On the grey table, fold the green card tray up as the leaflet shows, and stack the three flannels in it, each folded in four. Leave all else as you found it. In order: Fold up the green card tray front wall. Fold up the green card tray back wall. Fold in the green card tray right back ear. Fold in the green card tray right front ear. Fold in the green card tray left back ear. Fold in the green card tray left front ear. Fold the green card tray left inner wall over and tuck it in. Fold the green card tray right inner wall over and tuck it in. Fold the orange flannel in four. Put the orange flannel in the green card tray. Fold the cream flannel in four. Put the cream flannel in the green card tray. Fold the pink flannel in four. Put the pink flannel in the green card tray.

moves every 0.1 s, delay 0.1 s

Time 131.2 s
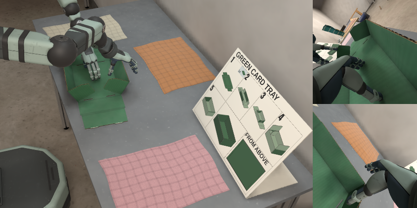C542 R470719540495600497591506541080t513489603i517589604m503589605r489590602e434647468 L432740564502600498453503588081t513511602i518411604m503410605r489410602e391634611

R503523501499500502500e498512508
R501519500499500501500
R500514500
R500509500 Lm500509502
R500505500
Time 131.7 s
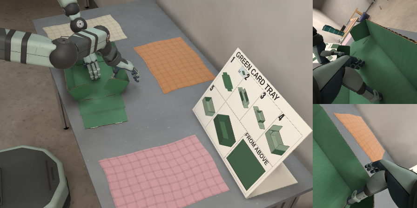C542 R471729540491600495591510540080t513489603i517589604m503589605r489590602e433652473 L431740564502600498453503588081t513511602i518411604m503410605r489410602e391634611

R500503500
Lt502493501
hold
Lt502493502
R500500501500500501500
Rr500499500
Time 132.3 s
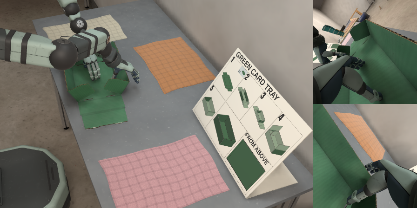C542 R471730540491599495591510541080t513489603i517589604m503589605r489590602e433652473 L431740564502600498453503588081t513511602i518411604m503411605r489410602e391634611

Rt500504501i500496501m500496500r500495500
Rt500505501i500495501m500495500r500494500
Ri500495501m500495500r500494500
Rt500505500i500494500m500495500r500494500 Lt502493501m500508502
Rt499506500i500495500m500495500r500494500
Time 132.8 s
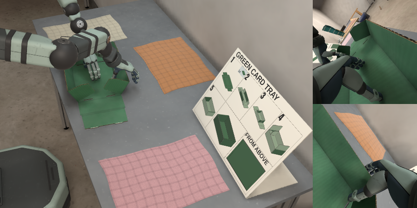C542 R471730540491599495591510541075t513495604i517582605m504584605r489582602e433652473 L432740564502600498453503588081t513511602i518411604m503411605r489410602e391634611

Rt499506500i500496500m500495500r500494500 Lt502494501
Rt500506500i500495500m500495500r500494500
Rt500506500i500495500m500495500r500494500 Lt502495501
Rt500506500i500495500m500495500r500494500
Rt500506500i500495500m500495500r500494500
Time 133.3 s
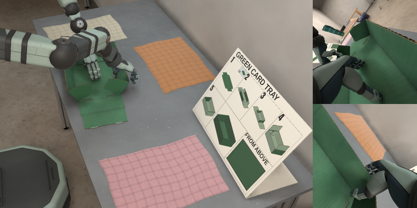C542 R471730540491599495591510541058t513505604i517574605m504576605r489573602e433652473 L431740564502600498453503588081t513511602i518411604m503410605r489410602e391634611

Rt500505500i500495500m500495500r500495500
Rt500505500i500495500m500495500r500495500
Rt500505500i500495500m500495500r500495500 Lm500508501
Rt500505500i500495500m500495500r500495500
Rt500504500i500495500m500495500r500495500
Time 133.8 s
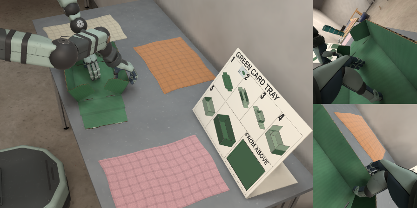C542 R471730540491599495591510540043t513512604i517567605m504568605r489565602e433652473 L431740564502600498453503588081t513511602i518411604m503410605r489410602e391634611

R500500500t500504500i500495500m500495500r500495500 Lt503495501
Rt500504500i500495500m500495500r500495500
Rt500504500i500495500m500495500r500495500
Rt500504500i500495500m500495500r500496500
Rt500504500i500495500m500495500r500496500 Lm500508502
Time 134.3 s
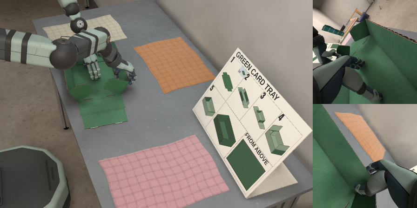C542 R471730540491599495591510540031t513517604i517560605m504561605r489558602e433652473 L432740564502600498453503588081t513511602i518411604m503410605r489410602e391634611

Rt500504500i500495500m500495500r500496500
Rt500504500i500495500m500495500r500496500
Rt500504500i500495500m500495500r500496500
Rt500504500i500494500m500495500r500496500
Rt500504500i500494500m500495500r500496500
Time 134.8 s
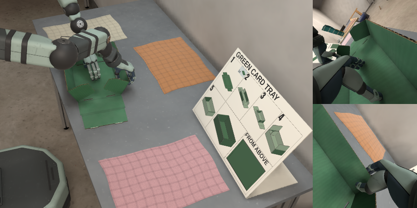C542 R471730540491599495591510540016t513523604i517551606m504553605r489551602e433652473 L432740564502600498453503588081t513511602i518411604m503410605r489410602e391634611

Rt500504500i500494500m500495500r500495500
Rt500505500i500494500m500495500r500495500
Rt500505500i500494500m500495500r500495500
Rt500505500i500499499m500495500r500495500
Rt500505500m500495500
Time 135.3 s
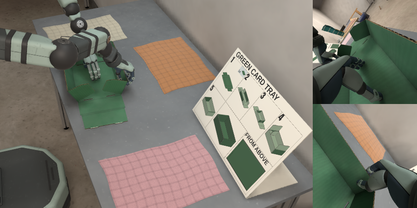C542 R471730540491599495591510540003t513529605i517544606m504545605r489544602e433652473 L432740564502600498453503588081t513511602i518411604m503410605r489410602e391634611

Rt501509497i500493498m500498499r500496500
Rt502522489i499483493m500495496r500496500
Rt505534479i498476487m500491493r501494497
Rt505536477i498476486r502493497 Lt503496501m500508503
Rm501492496
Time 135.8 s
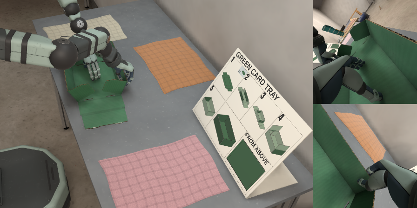C542 R471730540490599495591511541000t513532604i517542605m502541603r489540602e433652473 L432740564502600498453503588081t513511602i518411604m503410605r489410602e391634611

hold
Ri498476487r501494497
hold
R500500500500500499500 Lm500507501
R499501500
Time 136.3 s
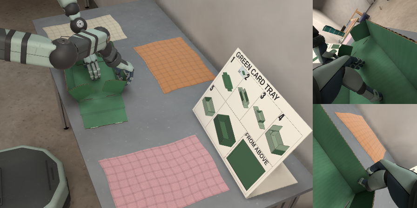C542 R471729540490599495591511541000t513532604i517542605m502541604r489540602e433652473 L432740564503600497453504588081t513511602i518411604m503411606r489410602e391634611

R499501500
R498501500
R497502499501500499500
R497502499
R496503499500500499500 Lm500506501
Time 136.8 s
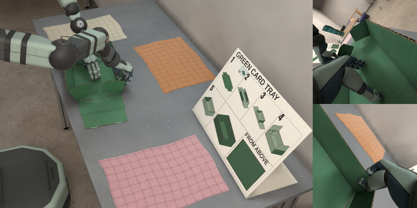C542 R470729540492600497591509541000t513532604i517542605m502541604r489540602e433652471 L432740564502600498453503588081t513511602i518411604m503411605r489410602e391634611

R496503499
R495503499500500499500
R495504498
R494504498
R494505498500500500500
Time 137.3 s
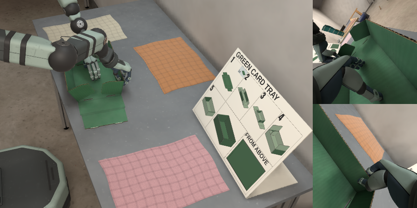C542 R469729539493600497591507541000t513532603i517542605m502541604r489540602e433652470 L432740564502600498453503588081t513511602i518411604m504411605r489410602e391634611

R495505499
R495505499
R495506499
R495506499 Lm499506502
hold
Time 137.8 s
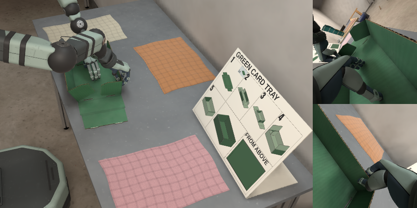C542 R468729539494600498591506541000t513532603i517542605m502541604r489539602e433652469 L432740564502600498453503588081t513511602i518411604m504411605r489410602e391634611

hold
hold
hold
hold
Lm500505502
hold
Rt504535478i498476486r502494497
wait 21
Lm500504501
hold
L495513503
L495511503
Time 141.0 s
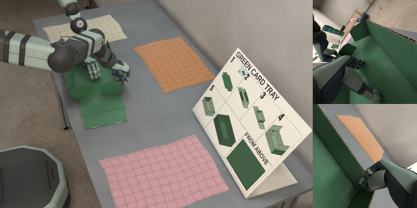C542 R468729539494600498591506540000t513532604i517542605m502541603r491539602e433652469 L431740564502600498453503588081t513511602i518411604m503410605r489410602e391634611

L495509504
L494504505
R496506499499500500500 L494499506
L495492507t504498500m500506501
Rt503535478i498475485m502494497r500494496 L495484508499499500500t501500501
L496479510499496499500t498502501m500498500
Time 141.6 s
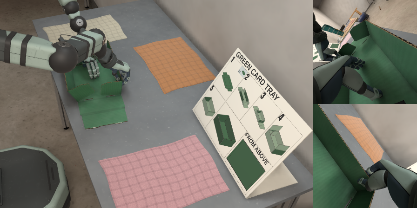C542 R468729539495600497591506540000t513532604i517541605m502541603r491539602e433652469 L430738566501600498453502588081t516507603i518411604m503414606r489410602e389630614

L496479513499492500500m500496499
Rm501495498r501496498 L496479518499489500500t498502500m500496499
L496480522499487499500
L496481525499485499500
Rm501496498 L497483526499485500500
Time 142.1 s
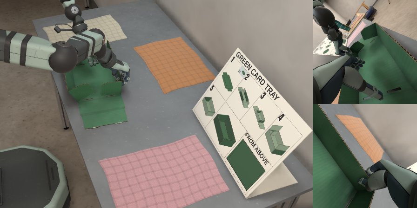C542 R468729539495600497591506540000t513532603i517542605m503541604r489540601e433652469 L428727575503600496438505578081t513510603i518411604m503411605r489410602e381621622

L499486524498485499500t499500500
L501489522498485499500
Rm500497499r502495497 L503490523499484499500
L505491523500485498500e486498511
L508492523500485498500e488500510
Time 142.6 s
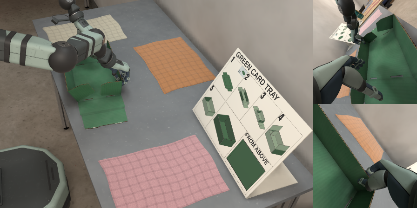C542 R468729539495600497591506540000t513532603i517542605m505542604r490540601e433652469 L429720588506600495418507557081t513510603i518411604m503411605r489410602e371617629

L510493522499485498500
L512493522499485498500
L514494521499485498500
L516495518499485498500
L518497515500485498500
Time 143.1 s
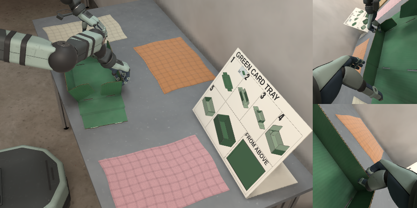C542 R468729539495600497591506540000t513533603i517542605m504542605r490540601e433652469 L435717600510599496406511532081t513510603i518411604m503411605r489410602e368617632

L520498512500484498500
L522499510500484499500
L527500509500485499500
L531501510500485498500
L532503510500485498500
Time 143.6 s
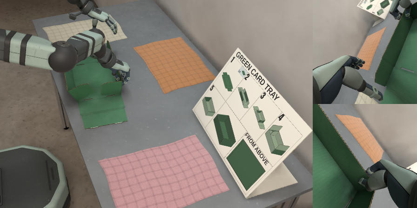C542 R468729539495600497591506540000t513533603i517542605m504542605r490540601e433652469 L448716606513599499401514505081t513510603i518411604m503411605r489410602e375619627

L531504509500485498500
L526504507501485498500
L520507506501487499500
L514514503500490499500
L509521500500494499500
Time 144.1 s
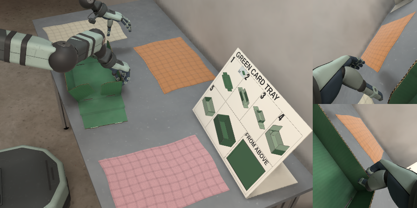C542 R468729539495600497591506540000t513533603i517542605m504542605r490540601e433652469 L462720611515599503404516479081t513510603i518411604m503411605r489410602e384626619

L505522498500496500500
L503519498
L502515498501498500500
L500511498
L500507498
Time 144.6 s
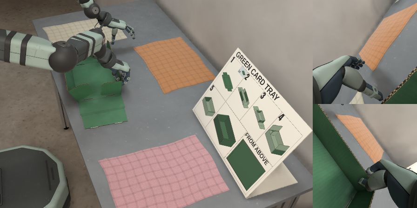C542 R468729539495600497591506540000t513533603i517542605m504542605r490540601e433652469 L465730611515599505405516473081t513510603i518411604m503411605r489410602e388634615

Rt505535478 L500504499
L499502500
hold
hold
hold
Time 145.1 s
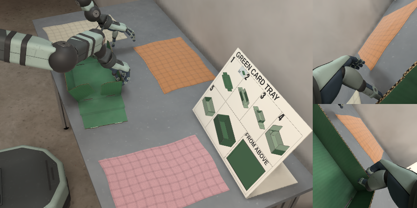C542 R468729539495600497591506540000t513533603i517542605m504542605r490540601e433652469 L465732610515599505405516473081t513510603i518411604m503411605r489410602e388635615

L498499499499499499500
L496499499
L492499498499500498500e495502507
L488499497499501497500
L485499496499500497500
L484497495498500496500
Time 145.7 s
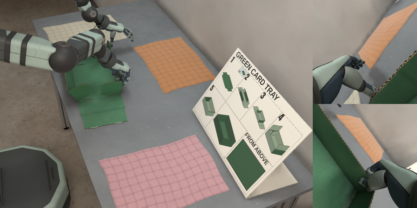C542 R468729539495600497591506540000t513533603i517542605m504542605r490540601e433652469 L462731610518598504406518472081t513510603i518411604m503411605r489410602e386635618

L483497495497501496500
L482498494496502495500
L483498493495501495500
R497505498 L484497491496501495500t500501500
L486496489497501495500
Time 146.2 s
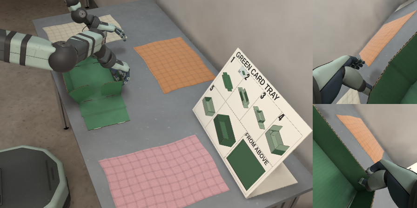C542 R468729539495600497591506540000t513532603i517541605m504542605r490541602e433652469 L453730606527596497407525472081t512510603i518411604m503411605r489410602e381633624

L487497487497501495500
L489497485498501495500
L490496485499501495500
L492495484500501495500
L493495483500501495500t501502500e501506498
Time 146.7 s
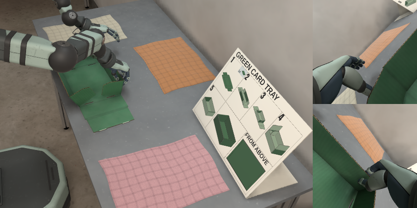C542 R467729539495600497591506541000t512532603i517541605m504543605r489544603e433652469 L448728599536593493409533473081t512510603i518411604m503411605r489410602e380633625

Rt507535478i498477486r501490494 L495495482501500495500
L497494482501500495500
L499493482501500495500t502501500
Ri498478487r503491495 L501494482501500495500
L503495482502499496500
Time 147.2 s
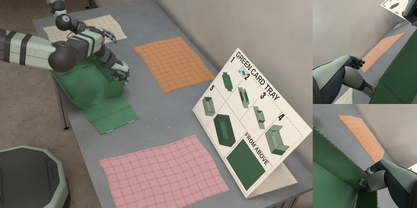C542 R467729539494600497591506541000t510531603i517539604m504543605r487545603e433652469 L446725590544590494413541474081t511510603i518411604m503411605r489410602e383635622

L504496482503499496500t503502500
L506496483502499496500
Rt510536478i498480488m500495497r503489494 L507497483502499497500t504502499
L509497485502499497500
L510498487502499497500t503503499
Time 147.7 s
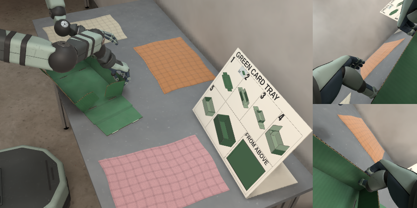C542 R467730539494600497591507541000t510532603i517539604m505543605r489547602e433652469 L450723582550587498416548475081t513509603i518411604m503411605r489410602e387637616

L511499489
L510500492t503503499
L507500496t502502499
L503500498
Rt511536478m499494497 L501500499t499501500
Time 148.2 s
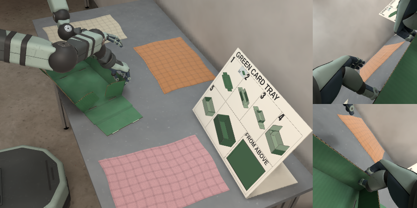C542 R467730539494600497591507541000t510532603i517539604m505543605r489547602e433652469 L455722578551586500417550475081t516512602i518411604m503411605r489410602e388640615

Lt499500500
hold
Lt500499500
Rt511536478m501493496 Lt500499500
Lt500499500
Lt500499500
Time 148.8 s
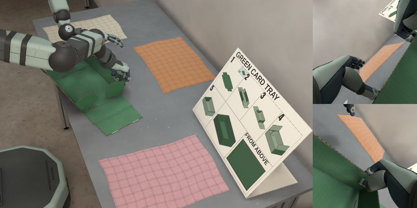C542 R467730539494600497591507541000t511532603i517539605m504543605r489547602e433652469 L455722578552586500417550475081t515510603i518411604m503411605r489410602e388640615

Lt500499500
Lt500499500
Lt500499500
Rt512536478i498480489m499494497r502489494 Lt501499500
Lt501499500
Lt501499500
Rm501493496r501489494 Lt499502500
L500499500t498504500
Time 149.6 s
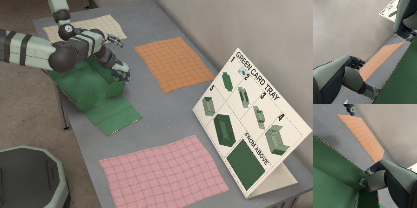C542 R467730539494600497591507541000t511532604i517540605m503543605r490547602e433652469 L455722578551586500417550475081t515506603i518411604m503411605r489410602e388640615

Lt498504500
hold
hold
R498503499500500500500t513536477r500490494
R499499500
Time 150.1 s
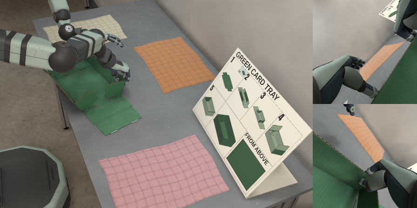C542 R468730539494600497591507541000t511532604i517540605m505543605r490547602e433652469 L455722578552586500417550475081t513511603i518411604m503411605r489410602e388640615

hold
Rr502492496
hold
Lt500501500
R499499500500500500500
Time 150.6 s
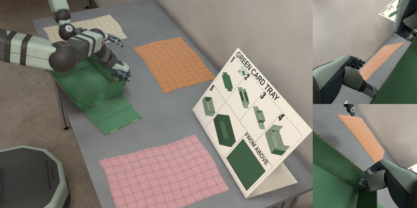C542 R468729539494600497591507541000t512532604i517540605m505543605r490547601e433652469 L456722578551586500417550475081t513510603i518411604m503411605r489410602e388640615

hold
hold
hold
Rt509527487i499486493m500495498r500494497 Lt500502499
Rt503508497i500496498m500499499r500498499
Rt500499500i500501500m500501500r500501500
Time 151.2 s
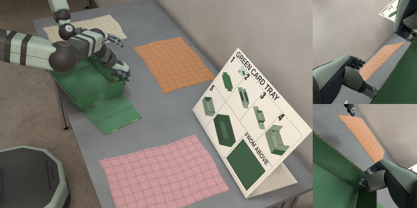C542 R468729539493600497591507542000t512531604i517540605m505544605r490547601e433652469 L456722578551586500417550475081t513509603i518411604m503411605r489410602e388640615

Lt500503499
Rt501500500m500501500r500501500
Rt501500500i500501501m500501500r500501500
Rt501498500i500503501m500503500r500503500
Rt501494500i500509500m500507500r500507500
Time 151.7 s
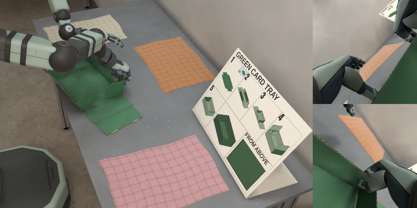C542 R468729539494600497591507541003t512528604i517543606m505546605r490550601e433652469 L455722578551586500417550475081t512512603i518411604m503411605r489410602e388640615

Rt501490500i500515501m499510500r500510500
Rt500489500i500515500m499512500r500511501 Lt500499500
Rt500489500i500513499m499512500r500512501 Lt500499501
Rt500490500i500511499m500511500r500513500
Rt500489501i500511500m500511500r500513500
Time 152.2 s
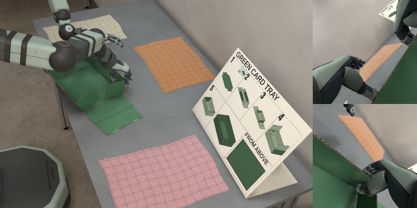C542 R468729539494600497591507541035t512514604i517562605m504563605r490567602e433652469 L456722578551586500417550475081t512511603i518411604m503411605r489410602e388640615

Rt500489500i500512500m500511500r500512500
Rt500488500i500511500m500511500r500511500
Rt500488500i500511500m500511500r500511500
Rt500488500i500511500m500511500r500511500
Rt500490499i500508500m500511500r500509500
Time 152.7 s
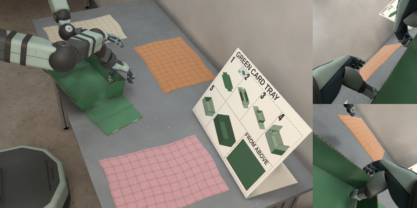C542 R468729539494600497591507541072t512496605i517580606m504580606r490585603e433652469 L456722578552586500417550475081t512511603i518411604m503411605r489410602e388640615

Ri500508499m500510500
Ri500506499
hold
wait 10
L499500500
L499500502501500501500
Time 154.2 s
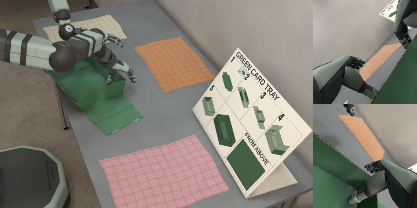C542 R468729539494600497591507541080t512490603i518588605m504590606r490591602e433652469 L456722578552586500417550475081t512510603i518411604m503411605r489410602e388640615

L498500504501499502500
L498500505500499503500
R497502499501500499500 L498502506500499504500
R496503499501499498500 L497502509500498505500
R496502499502498497500 L497503510500497506500
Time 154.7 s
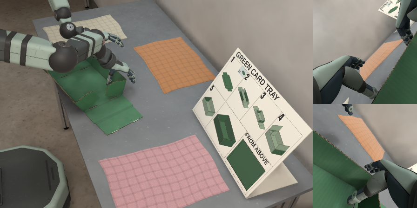C542 R467730539495600497591506542080t512490603i518588605m504590606r490591602e433652468 L455723581546589502415545474081t512510603i518411604m503411605r489410602e385641619

R496498501504497496500 L496503511500497507500
R493497501505496494500 L496504512500498507500
R492497501506495493500 L496504512500498507500
R492498502507494493500 L496504512500497507500
R493498502507494492500 L495504512499497507500
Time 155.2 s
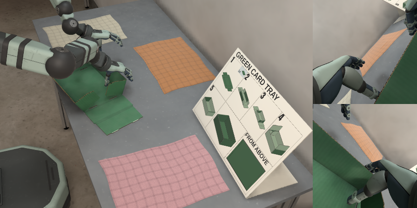C542 R464730540505600507587492549080t512490603i518588605m504590606r490591602e432653461 L453726588534594503411533469081t512510603i518411604m503411605r489410602e380644624

R493498502508494492500 L494505512499497507500
R493499502509495492500e495507485 L494506512499497507500
R493500502509496492500e495508487 L494506512500497507500
R493500502509496493500e495509490 L493505511500498507500
R493499503509495493500e495509492 L491506511499498507500
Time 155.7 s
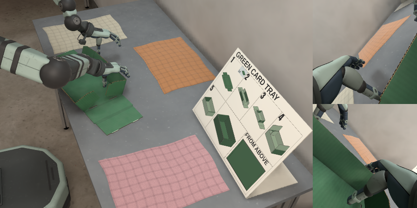C542 R462729542518596523580472554080t512490603i518588605m504590606r490591602e430656454 L449729594521598503409521465081t512510603i518411604m503411605r489410602e378645627

R493500502509495492500 L491507511499497507500
R493500502509496492500 L490508511499497507500
R494500501509497492500 L490507510499498507500
R494501501509498492500 L491507510500498506500
R493502500509499493500 L492506508500498505500
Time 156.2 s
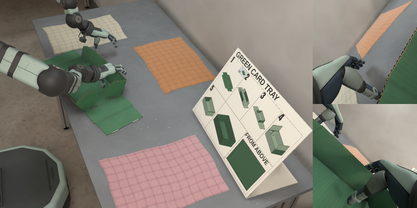C542 R459729543528589537571455554080t512490603i518588605m504590606r490591602e428660452 L445733599510599502409510461081t512510603i518411604m503411605r489410602e376645628

R494502500508499494500 L492505506500498504500e498505501
R496501500506499495500 L494504505500498503500
R497501500504500497500 L496503503500499502500
R498501499502500498500 L497501502500500502500
L498500501500500501500
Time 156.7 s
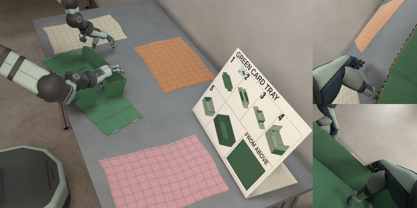C542 R458730544534581547566444549080t512490603i517588604m504590606r490591602e425667453 L442736602504600502409505458081t512510603i518411604m503411605r489410602e375647628

L499499500
R498499500
hold
R499499500
R501499500 L500499500 B499500500
R502499501 L502499501 B497500500
